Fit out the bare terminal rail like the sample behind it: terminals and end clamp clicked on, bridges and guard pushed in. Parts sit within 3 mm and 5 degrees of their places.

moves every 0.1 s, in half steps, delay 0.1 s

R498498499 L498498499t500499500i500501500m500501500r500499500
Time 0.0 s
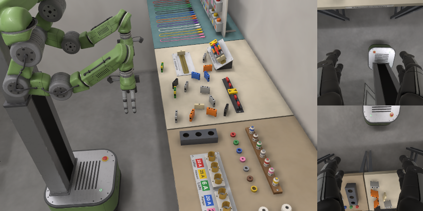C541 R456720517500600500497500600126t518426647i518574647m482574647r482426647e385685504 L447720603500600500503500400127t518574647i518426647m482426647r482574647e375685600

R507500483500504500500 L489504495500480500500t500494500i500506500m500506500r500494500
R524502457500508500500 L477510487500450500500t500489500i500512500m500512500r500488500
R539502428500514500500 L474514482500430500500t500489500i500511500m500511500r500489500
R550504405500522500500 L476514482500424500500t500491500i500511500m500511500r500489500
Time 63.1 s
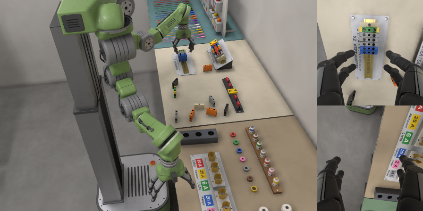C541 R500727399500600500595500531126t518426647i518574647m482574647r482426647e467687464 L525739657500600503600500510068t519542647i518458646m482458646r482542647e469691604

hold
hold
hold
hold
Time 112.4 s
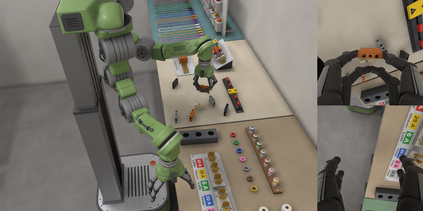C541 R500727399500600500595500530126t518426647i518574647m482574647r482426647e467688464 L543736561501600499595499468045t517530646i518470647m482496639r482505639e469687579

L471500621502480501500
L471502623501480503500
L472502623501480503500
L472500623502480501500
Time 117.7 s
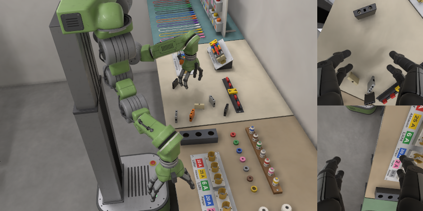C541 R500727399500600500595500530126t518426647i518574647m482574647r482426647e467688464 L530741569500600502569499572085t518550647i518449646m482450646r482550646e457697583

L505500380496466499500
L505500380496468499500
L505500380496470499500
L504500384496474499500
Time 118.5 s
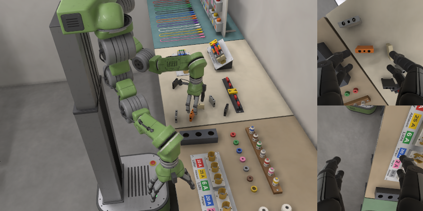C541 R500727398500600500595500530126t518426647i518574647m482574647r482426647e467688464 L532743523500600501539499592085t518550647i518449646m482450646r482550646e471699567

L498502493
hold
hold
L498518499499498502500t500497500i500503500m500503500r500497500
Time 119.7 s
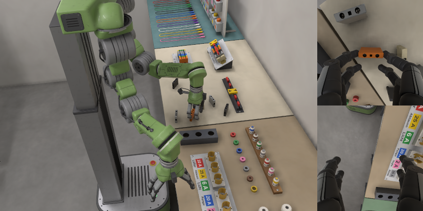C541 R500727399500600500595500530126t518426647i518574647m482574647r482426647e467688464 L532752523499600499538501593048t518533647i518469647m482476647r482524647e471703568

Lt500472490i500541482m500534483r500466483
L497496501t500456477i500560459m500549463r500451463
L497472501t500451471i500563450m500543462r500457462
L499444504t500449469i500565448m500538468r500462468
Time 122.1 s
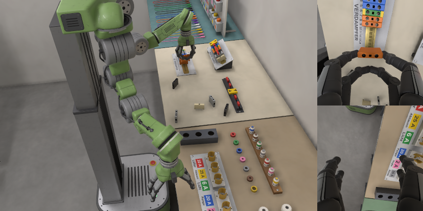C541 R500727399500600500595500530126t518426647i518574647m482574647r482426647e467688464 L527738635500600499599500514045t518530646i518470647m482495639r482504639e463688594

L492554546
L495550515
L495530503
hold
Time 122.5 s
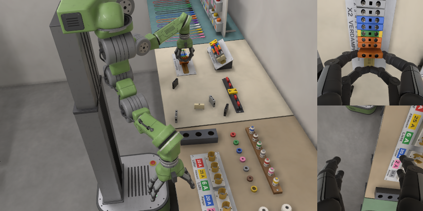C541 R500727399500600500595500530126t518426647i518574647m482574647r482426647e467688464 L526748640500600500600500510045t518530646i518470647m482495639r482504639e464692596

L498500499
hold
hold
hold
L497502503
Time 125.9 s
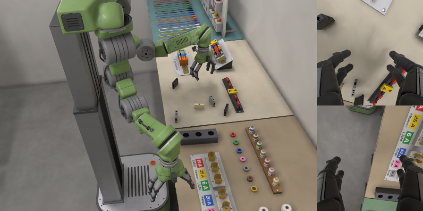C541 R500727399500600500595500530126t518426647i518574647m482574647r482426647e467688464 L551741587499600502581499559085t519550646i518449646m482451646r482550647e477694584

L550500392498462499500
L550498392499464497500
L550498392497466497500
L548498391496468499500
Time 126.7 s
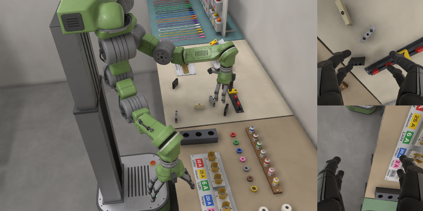C541 R500727398500600500595500530126t518426647i518574647m482574647r482426647e467688464 L572741539499600501544499590085t519550646i518450646m482450646r482550647e501686564

L522510450496492499500
L510508476
hold
L499500504499500497500
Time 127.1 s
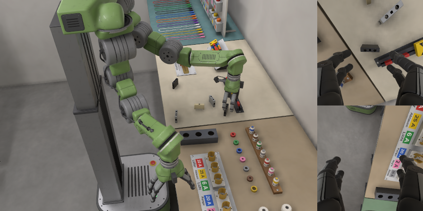C541 R500727398500600500595500530126t518426647i518574647m482574647r482426647e467688464 L576743530499600500539500592085t519550646i518450646m482450646r482550647e505683560

L499498504
L497502501t500497500i500503500m500503500r500497500
L499520502t500492500i500509500m500509500r500492500
L499538504t500488500i500512500m500512500r500488500
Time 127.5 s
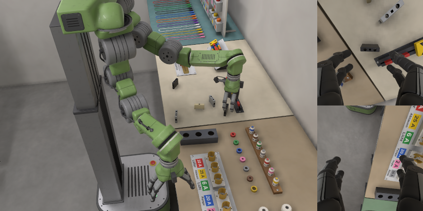C541 R500727399500600500595500530126t518426647i518574647m482574647r482426647e467688464 L576744530500600500539500592081t519548646i518451646m482452646r482548647e505684560

L499538504i500512500m500512500r500488500
L499530502t500493500i500512500m500512500r500488500
L497518501t500491500i500512500m500512500r500488500
L497508503t500489500i500512500m500512500r500488500
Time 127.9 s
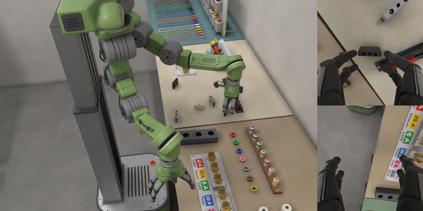C541 R500727399500600500595500530126t518426647i518574647m482574647r482426647e467688464 L576752530500600500539500592055t519536646i518466647m482467647r482534647e505685560

Li500508500m500512500r500488500
Lt500491498i500514497m500511497r500488497
Lt500472489i500541481m500535482r500465482
L497502501t500455476i500559459m500549462r500451462
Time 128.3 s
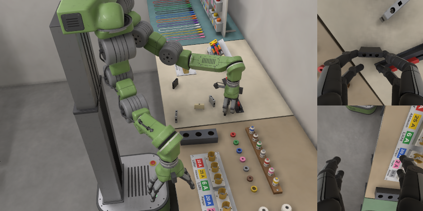C541 R500727399500600500595500530126t518426647i518574647m482574647r482426647e467688464 L576752530500600500539500592047t519532647i518469647m482482645r482518645e505685560

L497496501t500451472i500563452m500543463r500457463
L497472501t500449470i500564450m500538469r500462469
L496444505500502500500m500537470r500463470
L490424520500506500500t499451471
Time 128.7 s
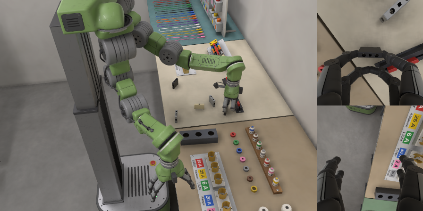C541 R500727398500600500595500530126t518426647i518574647m482574647r482426647e467688464 L576749530500600500539500592045t519530646i518470646m482496638r482505638e505685561

L479422542500512500500i500565449m500537468r500462468
L465450573500518500500
L453482599500524500500
L447498611501528503500
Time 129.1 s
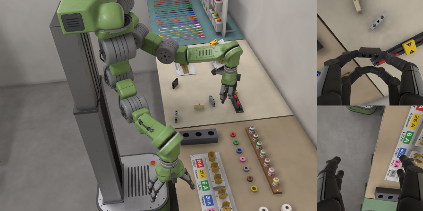C541 R500727398500600501595500530126t518426647i518574647m482574647r482426647e467688464 L571736541501600499549500587045t517530646i518470646m482496638r482504639e497688569

L447500611501530503500
L447500609502532501500
L447500609502534501500
L447500611501536503500
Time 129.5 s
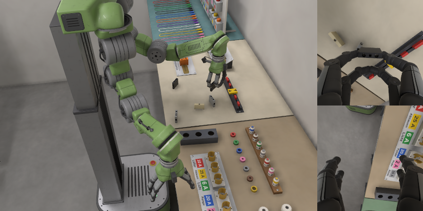C541 R500727399500600500595500530126t518426647i518574647m482574647r482426647e467688464 L560736565501600499568500574045t517530646i518470646m482496638r482504639e484692579

L445502611501538503500
L445502611504538501500
L444500613504536501500
L444500613501536503500
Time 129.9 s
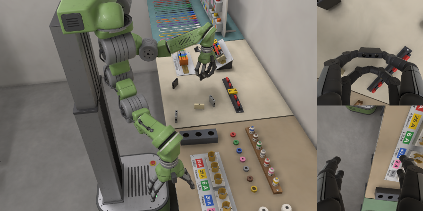C541 R500727399500600500595500530126t518426647i518574647m482574647r482426647e467688464 L549736588501600499585499552045t517530646i518470646m482496638r482504639e472693586

L444500613501536503500
L444500613502534501500
L446502613502532501500
L446502613502530501500
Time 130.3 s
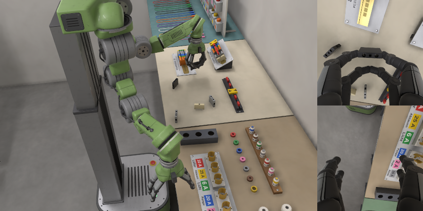C541 R500727399500600500595500530126t518426647i518574647m482574647r482426647e467688464 L536736615501600499597500526045t517530646i518470646m482496638r482504639e465691591

L447504611502526501500
L454524595502520501500
L463546572501516503500
L479552542
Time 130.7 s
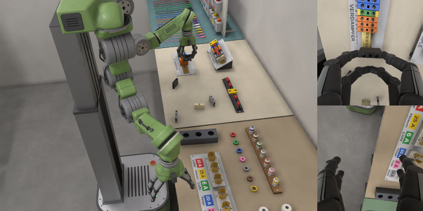C541 R500727399500600500595500530126t518426647i518574647m482574647r482426647e467688464 L528740634501600499599500512045t517530646i518470646m482496638r482504639e463691595

L491548514
L497528501503500499500t501451471i499565449
L498508499i499565449
Li499565449
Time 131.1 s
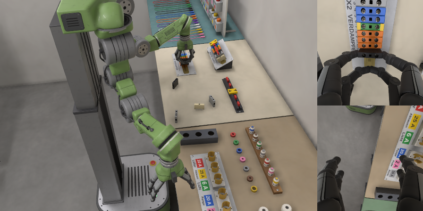C541 R500727399500600500595500530126t518426647i518574647m482574647r482426647e467688464 L526748637500600500600500509045t518530646i518470646m482496638r482504639e463694595

Li499565449
Li498565449
L497504503500496500500i498565449
L496508505500494500500i498565449
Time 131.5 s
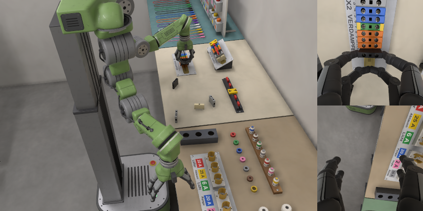C541 R500727399500600500595500530126t518426647i518574647m482574647r482426647e467688464 L526748637500600500600500510045t518530646i518470646m482496638r482504639e463694595

L496510505i498565449
L497512503i498565449
L497512503i498565449
L496512501i498565449
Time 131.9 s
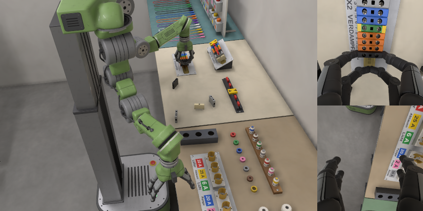C541 R500727399500600500595500530126t518426647i518574647m482574647r482426647e467688464 L526751638500600500599500512045t518530646i518470646m482496638r482504639e463695595

L496514499i498565449
L496522499t501452472i498565449
L494526498t501452473i498566449
L492530498t500453474i498566450
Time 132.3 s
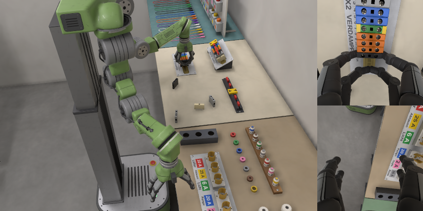C541 R499727398500600500595500530126t518426647i518574647m482574647r482426647e467688464 L526752638501600501599499512045t519529644i518469645m482496638r482504639e463696595

Lt499452473i500565454
L494528498
L494528498
hold
L492524498t501462483i500555472m500531478r500469478
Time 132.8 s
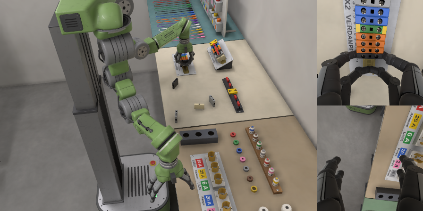C541 R499727398500600500595500530126t518426647i518574647m482574647r482426647e467688464 L526752638501600502599499512045t518529644i518469643m482496638r482504639e462696594

L496512501497500501500t500486496i500522495m500512494r500488494
L497500501500500500500t500501500i500500501m500501500r500499500
L499498502i500499500m500500499r500500499
L499494502t500501500i500499500m500499499r500501499
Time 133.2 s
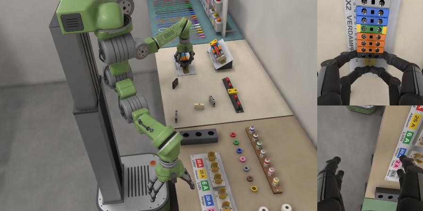C541 R500727399500600500595500530126t518426647i518574647m482574647r482426647e467688464 L526752638501600503599499512049t518531644i518466645m482494640r482506640e462696594

L498470499t500501500i500499500m500499499r500501499
L499448491499496497500t500506501i500496501m500492502r500508502
L506450454498484499500t500513501i500488501m500476505r500523505
L512464414499472502500t500517501i500483501m500466506r500534506
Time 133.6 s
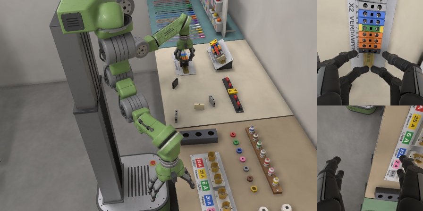C541 R500727399500600500595500530126t518426647i518574647m482574647r482426647e467688464 L527744634501600502598498518062t518538645i518461646m482484642r482516642e461693593

L517482392499460502500t501516502i500485501m500468505r500532505
L517494384498452499500t501508501i500492501m500479502r500521502
L518500382496446499500t501502500i500499500r500511500
L515502383496442501500t500497500i500502500m500495500
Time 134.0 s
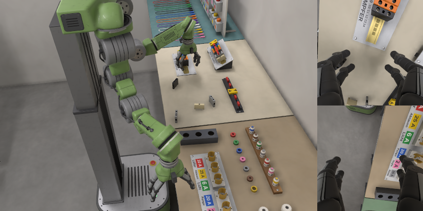C541 R500727399500600500595500530126t518426647i518574647m482574647r482426647e467688464 L531741609500600502587498550089t519552646i518447647m482453647r482547647e458695587

L503500390496442499500i500503500
L480500402496446499500
L442502442496454499500r500501500
L414504486496462501500
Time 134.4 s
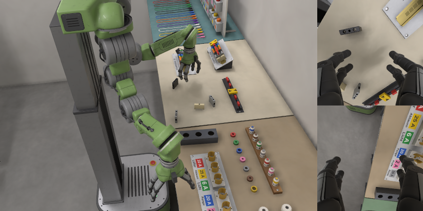C541 R500727399500600500595500530126t518426647i518574647m482574647r482426647e467688464 L526741590501600501561499579084t518550646i518450647m482450647r482549646e451699585

L418508508497474501500
L442514511497484501500
L470512508
hold
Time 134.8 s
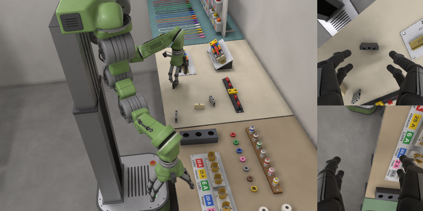C541 R499727399500600500595500530126t518426647i518574647m482574647r482426647e467688464 L513743591500600500549500587084t518550646i518450647m482450647r482550646e439700583

hold
L499500502
L497502501t500497500i500503500m500502500r500497500
L497520501t500492500i500508500m500508500r500491500
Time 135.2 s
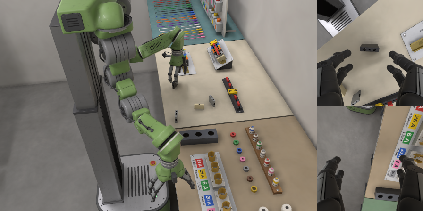C541 R500727399500600500595500530126t518426647i518574647m482574647r482426647e467688464 L513743591500600500549500587083t518549647i518450647m482451647r482549646e439700583

L500538500t500489500i500512500m500511500r500488500
L500542500t500491500i500512500m500512500r500488500
L500532500t500493500i500512500m500512500r500488500
L497520501t500491500i500512500m500512500r500488500
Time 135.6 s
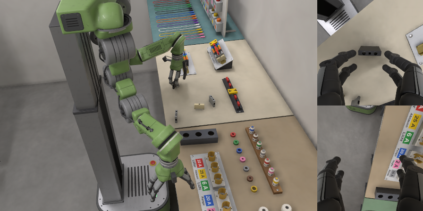C541 R500727399500600500595500530126t518426647i518574647m482574647r482426647e467688464 L514751591500600500549501587058t518537647i518464647m482464647r482535647e439703583

L497510501t500488500i500512500m500512500r500488500
Lt500488500i500512500m500513500r500488500
Lt500491498i500514497m500512497r500489497
Lt500472489i500542481m500535482r500466483
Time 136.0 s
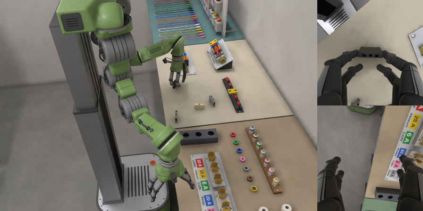C541 R500727399500600500595500530126t518426647i518574647m482574647r482426647e467688464 L514752591500600500549500587048t518532648i518469648m482479646r482521646e438703583

Lt500455476i500560459m500549462r500451463
L497496501t500451470i500563450m500543462r500457462
L497472501t500449469i500565448m500538469r500462468
L502446501500502500500t500450470m500537470r500462469
